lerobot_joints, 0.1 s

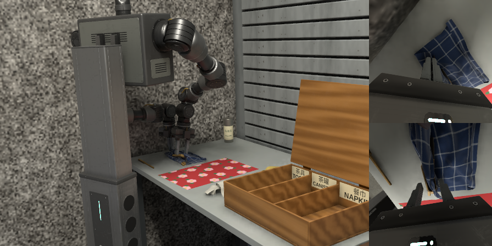R joints 62 -4 -110 67 -62 -10 97, 403 14 53, -14 6 -99, 89 -43 -16, 40. L joints 11 -2 -19 81 2 -89 27, 481 138 38, 6 1 -100, 17 -99 0, 2. Torso joints 944. Base. Camera -1256 -1229 639, 79 58 -21, 58 -81 -6
{"right_j1.pos": 61.7, "right_j2.pos": -3.8, "right_j3.pos": -109.7, "right_j4.pos": 67.3, "right_j5.pos": -62.2, "right_j6.pos": -10.4, "right_j7.pos": 96.6, "right_grip.pos": 36, "left_j1.pos": 11.4, "left_j2.pos": -2.4, "left_j3.pos": -18.6, "left_j4.pos": 80.7, "left_j5.pos": 1.7, "left_j6.pos": -89.2, "left_j7.pos": 26.8, "left_grip.pos": 2, "t1.pos": 943.6, "forward.pos": 0.0, "left.pos": 0.0, "turn_left.pos": 0.0}

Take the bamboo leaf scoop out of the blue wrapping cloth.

{"right_j1.pos": 62.3, "right_j2.pos": -3.9, "right_j3.pos": -110.8, "right_j4.pos": 66.6, "right_j5.pos": -61.3, "right_j6.pos": -8.2, "right_j7.pos": 96.4, "right_grip.pos": 36, "left_j1.pos": 11.4, "left_j2.pos": -2.4, "left_j3.pos": -18.6, "left_j4.pos": 80.6, "left_j5.pos": 1.7, "left_j6.pos": -89.1, "left_j7.pos": 26.8, "left_grip.pos": 0, "t1.pos": 944.2, "forward.pos": -0.1, "left.pos": 0.0, "turn_left.pos": 0.0}
